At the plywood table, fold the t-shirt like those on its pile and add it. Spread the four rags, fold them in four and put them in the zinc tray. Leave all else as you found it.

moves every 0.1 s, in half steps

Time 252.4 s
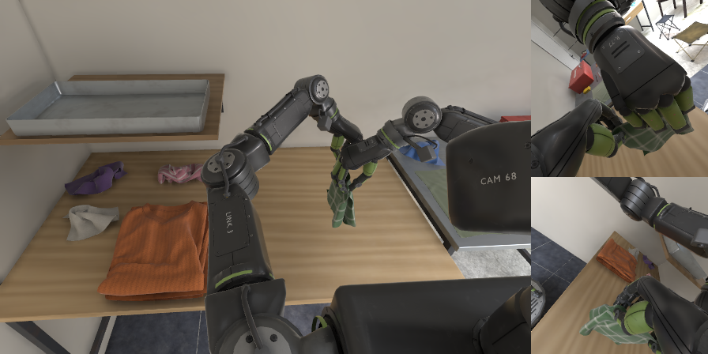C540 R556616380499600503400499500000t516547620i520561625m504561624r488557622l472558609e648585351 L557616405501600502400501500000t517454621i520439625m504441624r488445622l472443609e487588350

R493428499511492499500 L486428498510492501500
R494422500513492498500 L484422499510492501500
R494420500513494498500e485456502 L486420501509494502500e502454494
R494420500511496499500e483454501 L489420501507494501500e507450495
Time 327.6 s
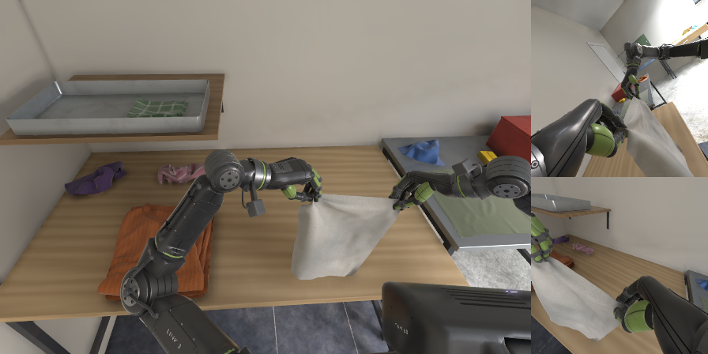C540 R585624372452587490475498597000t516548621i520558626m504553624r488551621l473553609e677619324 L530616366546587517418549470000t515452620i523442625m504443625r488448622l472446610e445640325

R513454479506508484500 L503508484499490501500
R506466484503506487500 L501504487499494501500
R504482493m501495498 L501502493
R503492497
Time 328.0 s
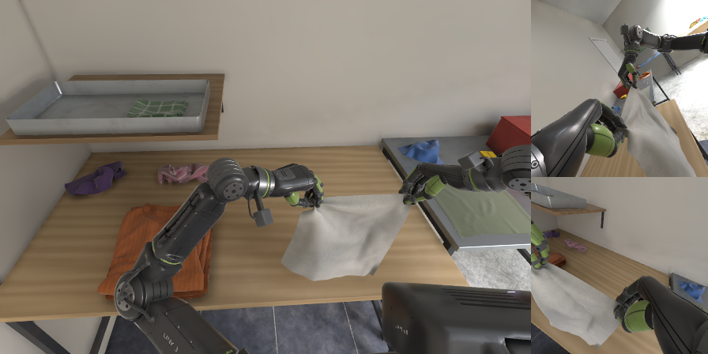C540 R587617369460591495480497598000t516549621i520558626m504553624r488551621l473553609e675612323 L531617364544588518419547465000t515452620i523442625m504442625r488448622l472446610e443640323

hold
hold
hold
L497498497500498500500
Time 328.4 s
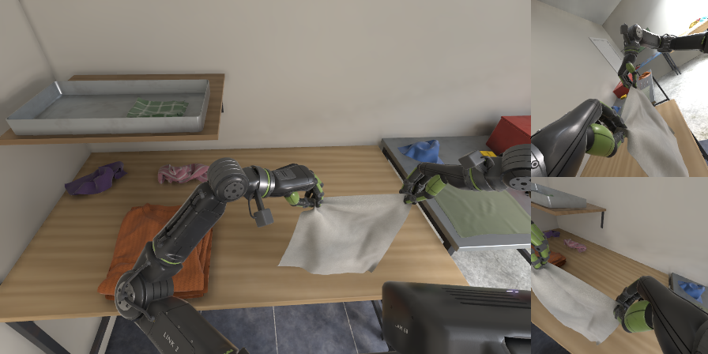C540 R588617369460591495480497598000t516548621i521558626m504553624r488551621l473553609e675612323 L531617364544588518419547465000t515452620i523442625m504442625r488448622l472446610e443640323

hold
L500498497
hold
hold
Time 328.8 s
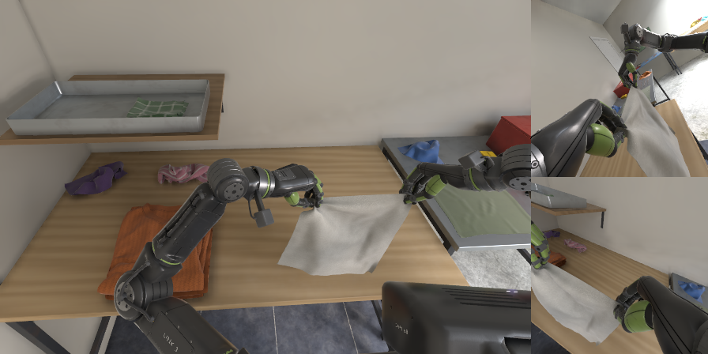C540 R588617369460591495480497598000t516548621i521558626m504553624r488551621l473553609e675612323 L531617364544588519419547465000t515452620i523442625m504442625r488448622l472446610e443640323

hold
hold
hold
hold
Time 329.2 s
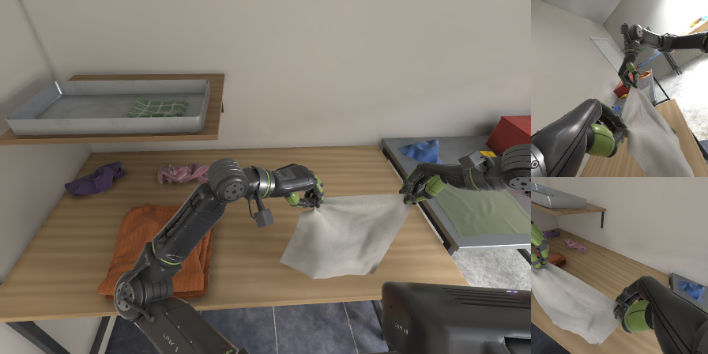C540 R588617369460591495480497598000t516548621i521558626m504553624r488551621l473553609e675612323 L531617364544588519419547465000t515452620i523442625m504442625r488448622l472446610e443640323

hold
hold
hold
hold
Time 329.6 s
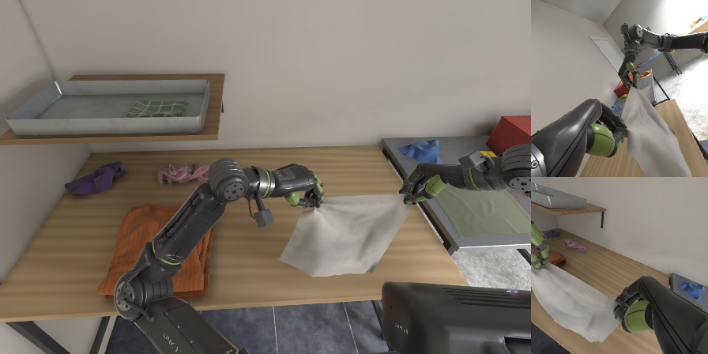C540 R588617369460591495480497598000t516548621i521558626m504553624r488551621l473553609e675612323 L531617364544588519419547465000t515452620i523442625m504442625r488448622l472446610e443640323

hold
hold
hold
hold
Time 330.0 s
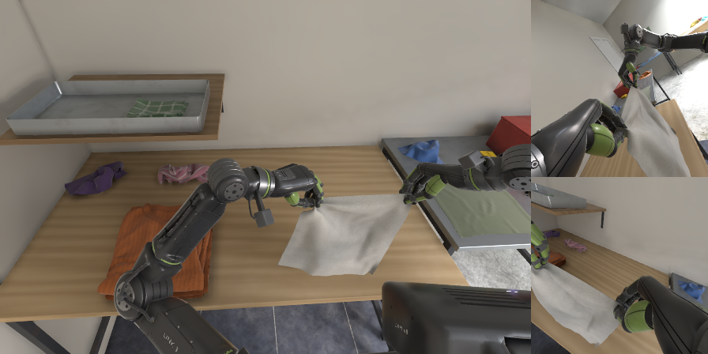C540 R588617369460591495480497598000t516548621i521558626m504553624r488551621l473553609e675612323 L531617364544588519419547465000t515452620i523442625m504442625r488448622l472446610e443640323

hold
hold
hold
hold
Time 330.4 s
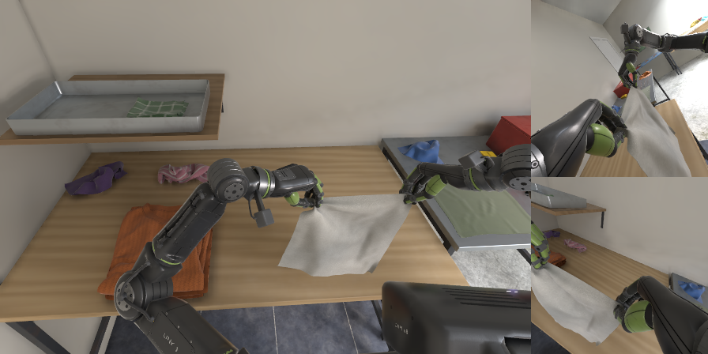C540 R588617369460591495480497598000t516548621i521558626m504553624r488551621l473553609e675612323 L531617364544588519419547465000t515452620i523442625m504442625r488448622l472446610e443640323

hold
hold
hold
hold
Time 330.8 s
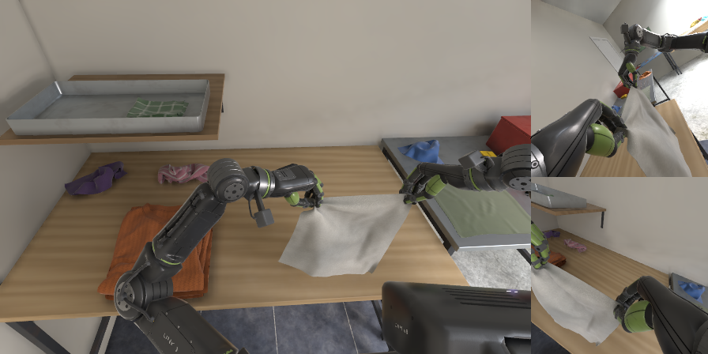C540 R588617369460591495480497598000t516548621i521558626m504553624r488551621l473553609e675612323 L531617364544588519419547465000t515452620i523442625m504442625r488448622l472446610e443640323

hold
hold
R500506500 L499510499500500503500
R500514500498500496500 L499526499499500504500
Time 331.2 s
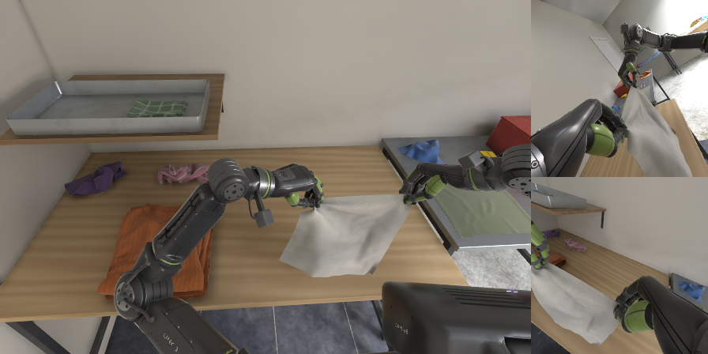C540 R588618369460591495480497598000t516548621i521558626m504553624r488551621l473553609e675613323 L531618364543588519419547465000t515452620i523442625m504442625r488448622l472446610e443640323

R499528504495500493500 L500544500498500506500
R498536511497500492500 L499554507498500506500
R496538529497500492500i499481492 L499552523499500504500
R497536543498500490500 L497544537499500504500
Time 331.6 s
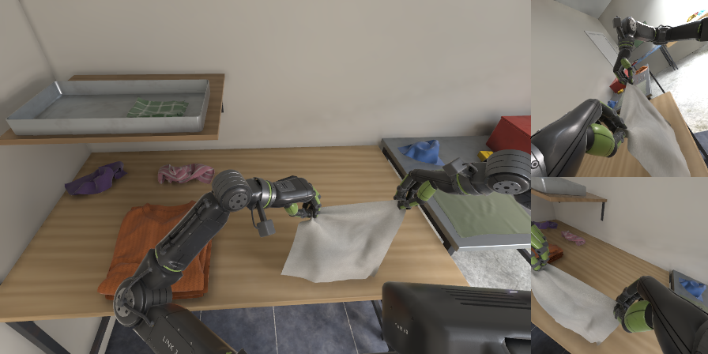C540 R587625372465593492480501598000t516549621i520558626m504553624r488551621l473553609e674614326 L530629366540590517417543464000t515452620i523442625m504442625r488448622l472446610e442645321

R497536551498500490500 L497540546
R497534551498500493500 L496538550499500504500
R496536550498500493500e481502521 L496536547499500504500
R497536548500500492500 L497538543498498506500
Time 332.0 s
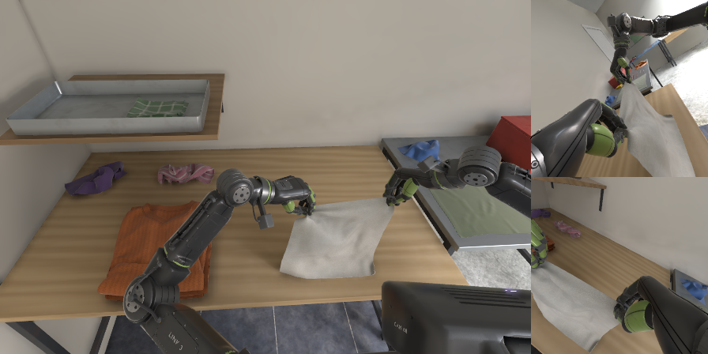C540 R587633383471595490479504598000t516549621i519558626m504553624r488551621l473553609e670615331 L530638377537591516416541464000t515452620i523442625m504442626r488448622l472446610e445649324

R497536546500500492500 L497538543498498506500e510508509
R497540546500500494500 L496538544498500506500
R496540547500500494500 L496538544498500506500
R498542547500498494500 L498540544499500507500
